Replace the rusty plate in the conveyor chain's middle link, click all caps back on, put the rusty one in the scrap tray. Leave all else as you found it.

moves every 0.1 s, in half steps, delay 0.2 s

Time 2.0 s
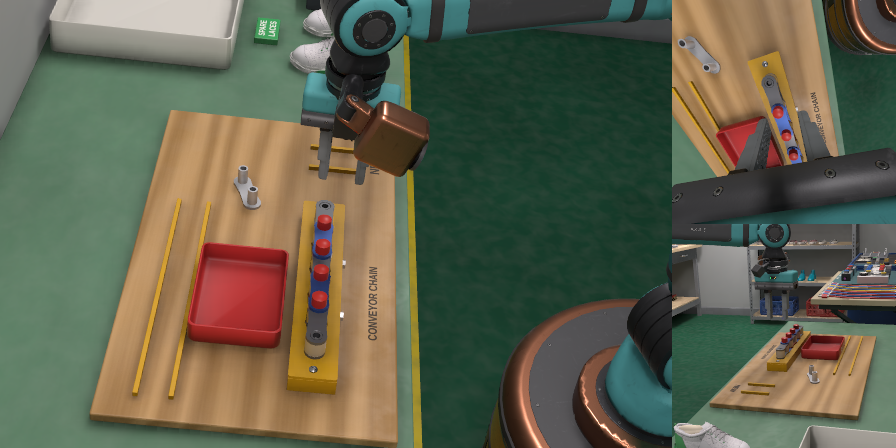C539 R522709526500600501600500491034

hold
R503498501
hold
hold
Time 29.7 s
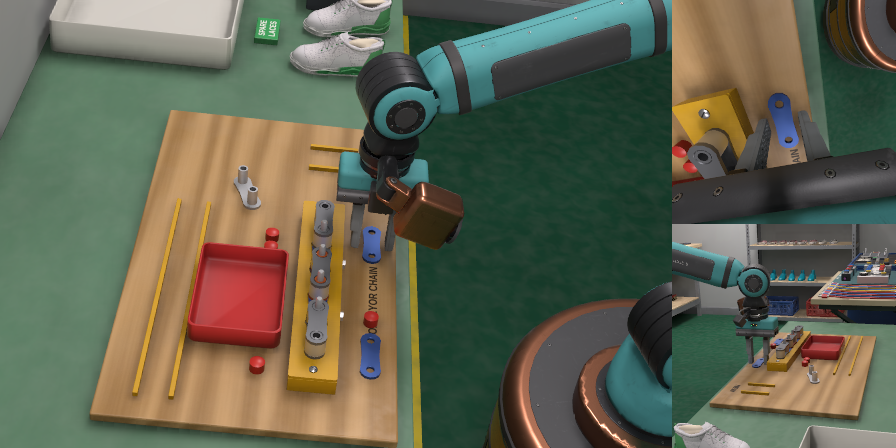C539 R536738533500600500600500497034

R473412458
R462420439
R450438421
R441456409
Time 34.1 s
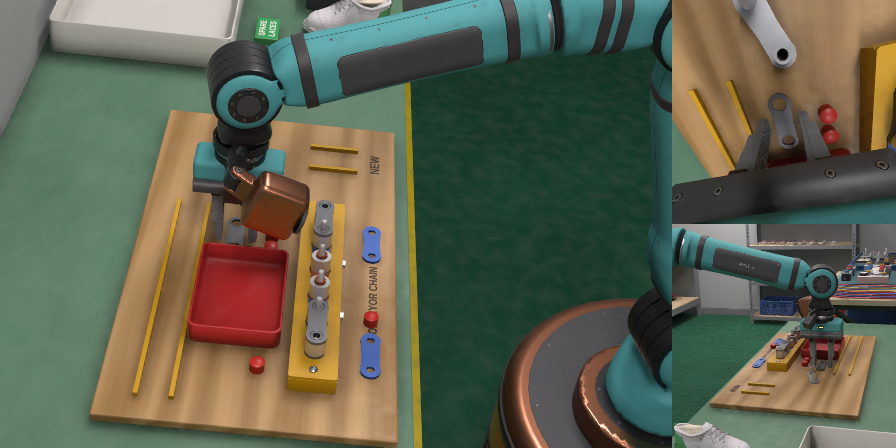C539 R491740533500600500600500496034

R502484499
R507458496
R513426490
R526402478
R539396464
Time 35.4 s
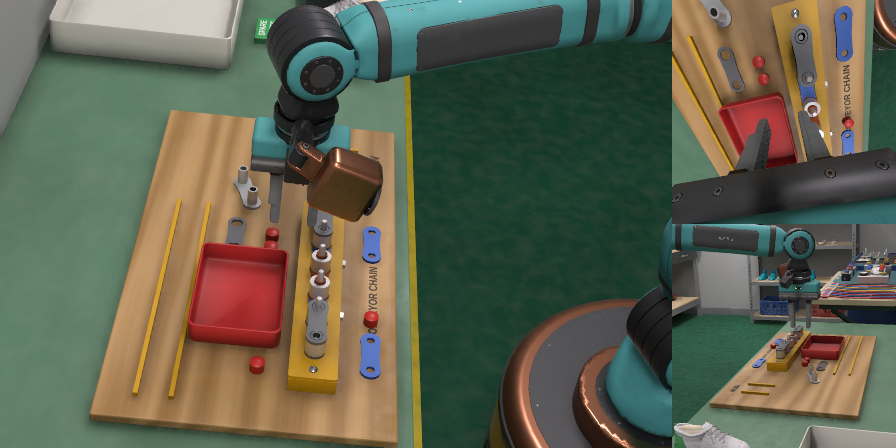C539 R510718515500600500600500496034

R532580472
R517564486
R509538495
hold
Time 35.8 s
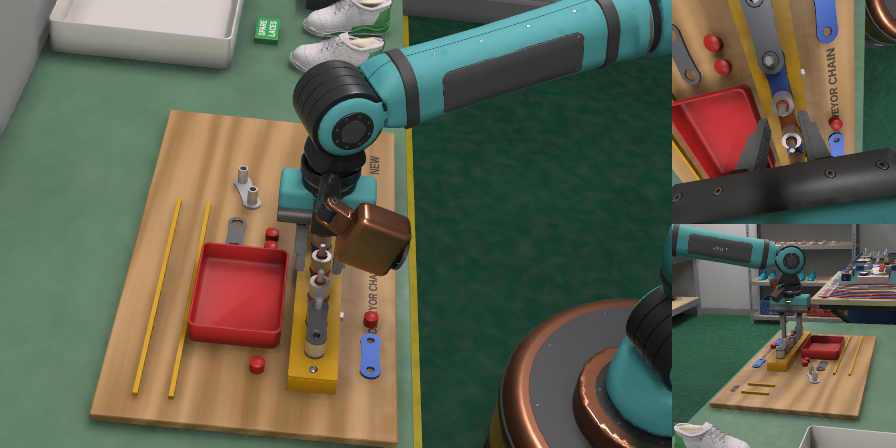C539 R518730507500600501600500496034

R503504501
hold
hold
R500498500500500500466
hold
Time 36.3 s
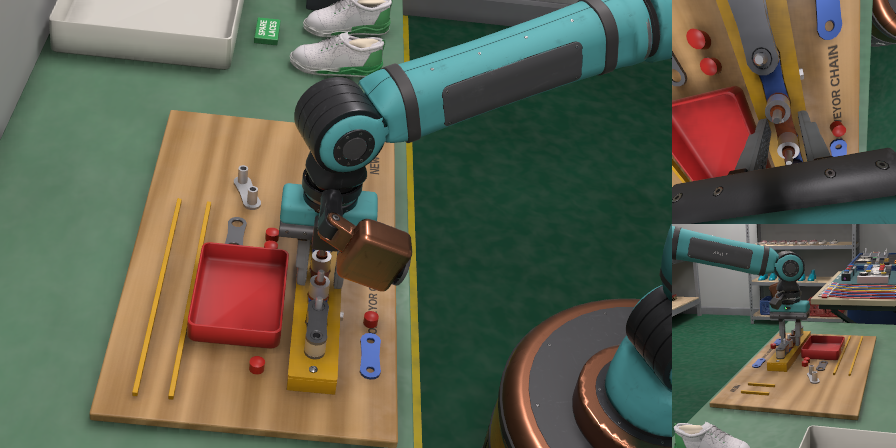C539 R518733507500600500600500496034

hold
R503498501
R503488501
R503470501
R503446501
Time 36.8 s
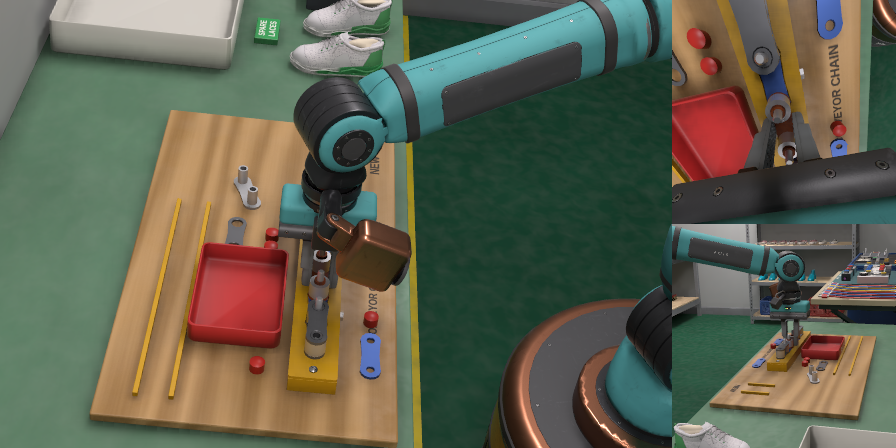C539 R518733507500600500600500496021

R501428502
R504428502
R509444504
R528466509
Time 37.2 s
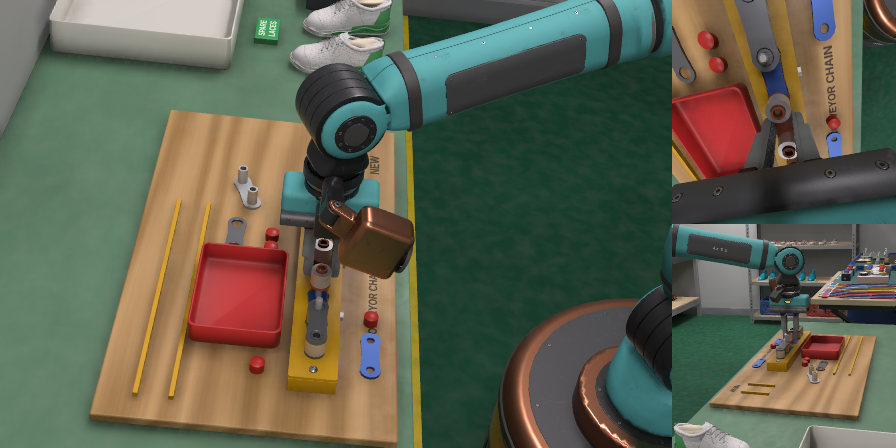C539 R518727507500600500600500496021

R554486517
R574510524
R580536528
R571568524
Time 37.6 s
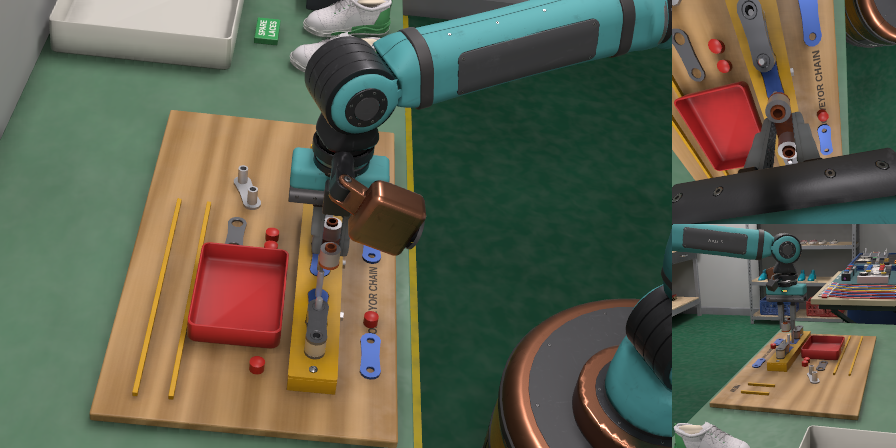C539 R521721508500600500600500496021

R552594518
R535594512
R517572506
R509542504
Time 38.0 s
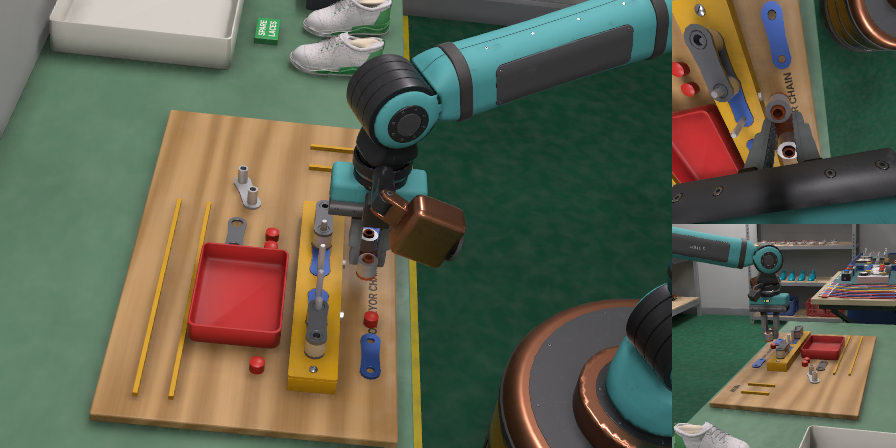C539 R533729512500600500600500496021

hold
hold
hold
R500498500500500500513
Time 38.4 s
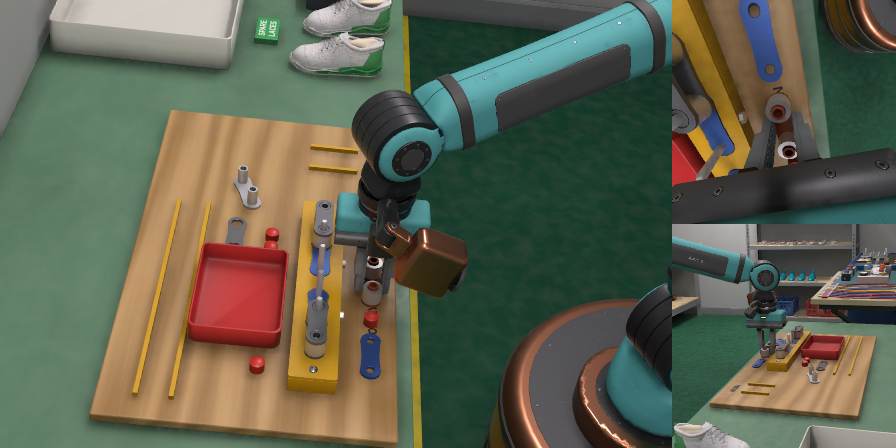C539 R535740512500600500600500496021

hold
hold
R503498501
R503496501
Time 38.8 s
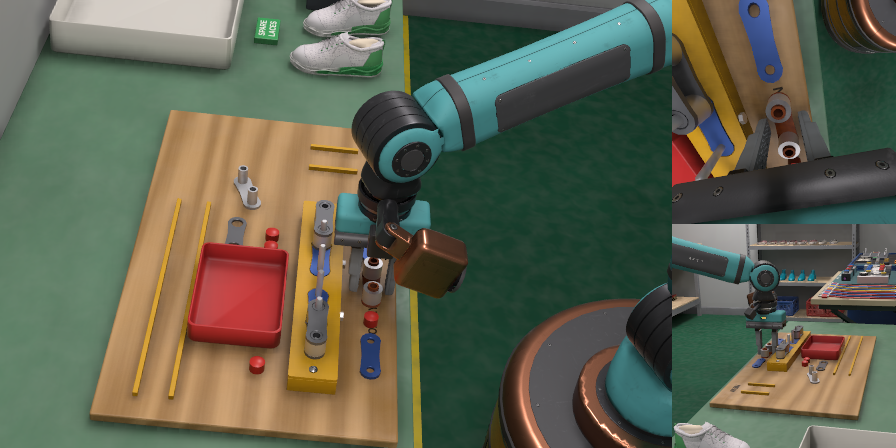C539 R535740512500600500600500496034

R503488501
R499474503
R491440512498496501500
R479410524498490501500
R466390538500486500500
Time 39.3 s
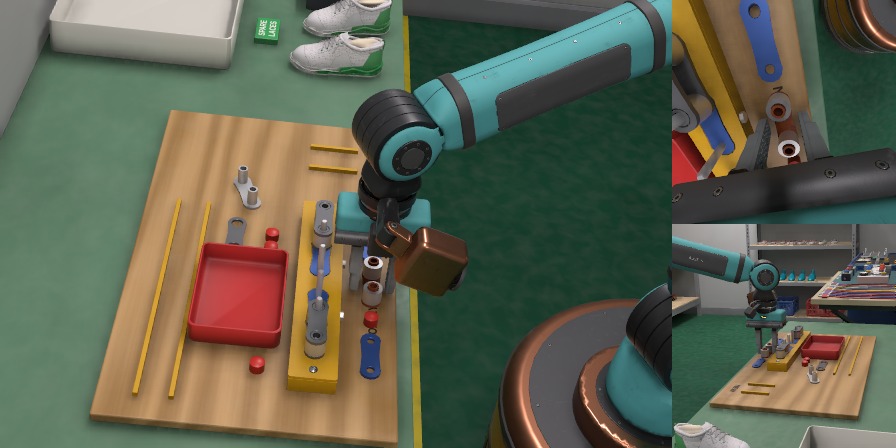C539 R535738512500600500600500496034

R454388549500484500500
R442400563500484500500
R433412573500484500500
R423432583502484499500
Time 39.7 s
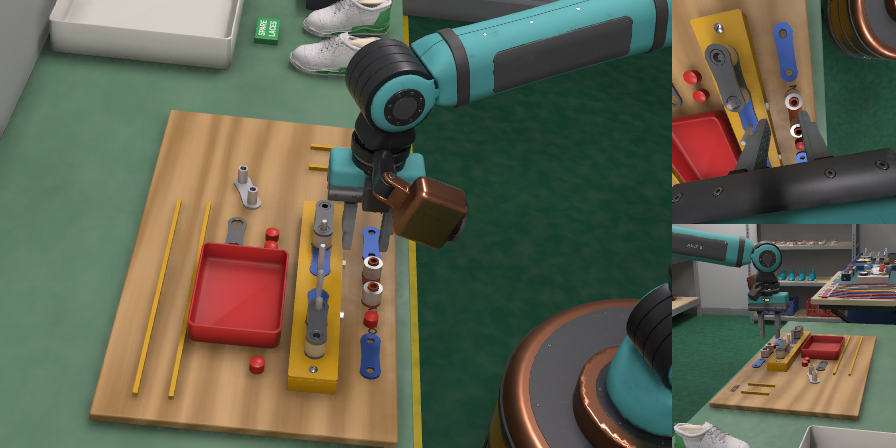C539 R529721518500600500600500504034

R417448589502484499500
R413470594503484501500
R411490595501484502500
R413512594501484502500
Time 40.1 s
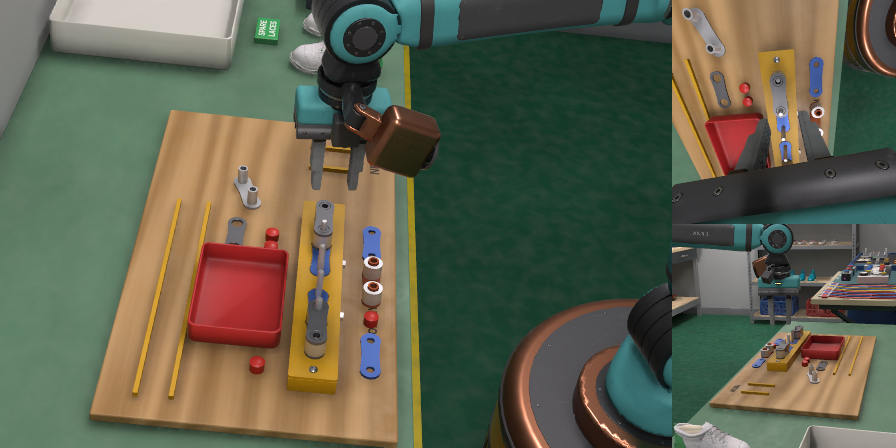C539 R519711530500600499599500512034

R416534590501484502500
R425556582503484501500
R436576569503484501500
R452596553502484499500
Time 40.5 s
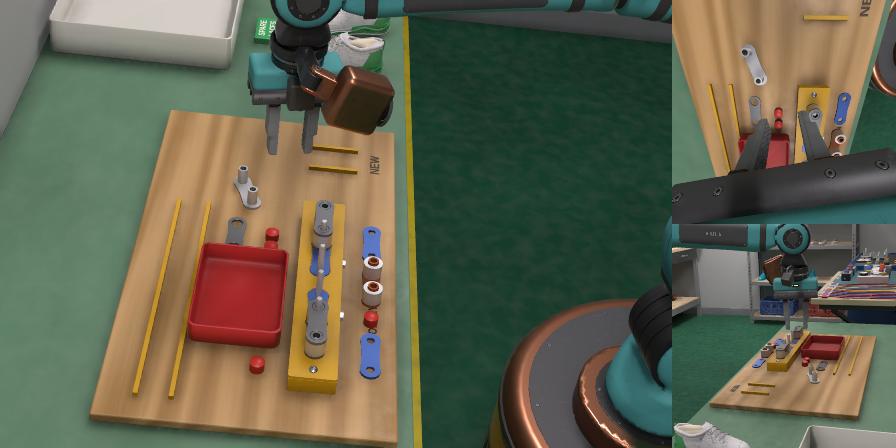C539 R502712547500600499598500522034

R466604538500484500500
R481578523
R494542510
R501512502501498502500
